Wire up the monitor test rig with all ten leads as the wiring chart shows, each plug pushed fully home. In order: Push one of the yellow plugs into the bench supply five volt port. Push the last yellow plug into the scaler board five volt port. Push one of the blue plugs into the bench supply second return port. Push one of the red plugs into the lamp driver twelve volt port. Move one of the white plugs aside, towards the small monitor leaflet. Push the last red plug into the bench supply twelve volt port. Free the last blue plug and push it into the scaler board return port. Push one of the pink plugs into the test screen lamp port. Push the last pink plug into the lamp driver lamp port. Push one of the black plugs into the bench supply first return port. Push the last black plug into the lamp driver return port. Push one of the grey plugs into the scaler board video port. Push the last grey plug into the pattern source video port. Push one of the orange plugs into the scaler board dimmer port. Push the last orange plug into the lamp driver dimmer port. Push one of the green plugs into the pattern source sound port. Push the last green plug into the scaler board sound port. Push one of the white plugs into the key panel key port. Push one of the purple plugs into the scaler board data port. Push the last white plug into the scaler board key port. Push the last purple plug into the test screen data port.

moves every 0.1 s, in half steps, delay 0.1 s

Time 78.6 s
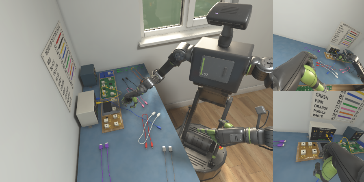C540 R471700441479590461405491529009t517530606i518565608m506543574r490540566l478540559e526694518 L569654365468550581593500537072t515512623i515394624m506457575r490460566l478461560e678647356

R563524390487476494500e512526438
R563526390487480494500e517524431
R561532394489484495500e523522433
R557540403492488497500e527520438
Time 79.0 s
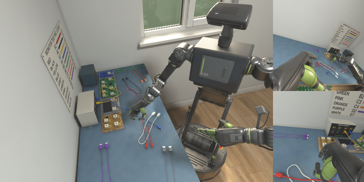C540 R487707414493587450401498511009t517530606i518565608m506543574r490540566l478540559e530701501 L569654365468550581593500537072t515512623i515394624m506457575r490460566l478461560e678647356

R547542420494492498500
R537538441496494499500
R522524466
R508508489
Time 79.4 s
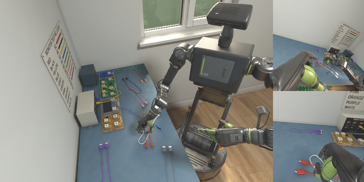C540 R495715398497585448400500506009t517530606i518565608m506543574r490540566l478540559e535703493 L569654365468550581593500537072t515512623i515394624m506457575r490460566l478461560e678647356

hold
hold
hold
hold
R498500506
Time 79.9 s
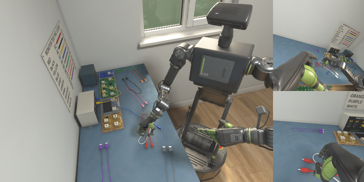C540 R496716397497585447400500505009t517530606i518565608m506543574r490540566l478540559e535704492 L569654365468550581593500537072t515512623i515394624m506457575r490460566l478461560e678647356

hold
hold
hold
R499504477506498499500
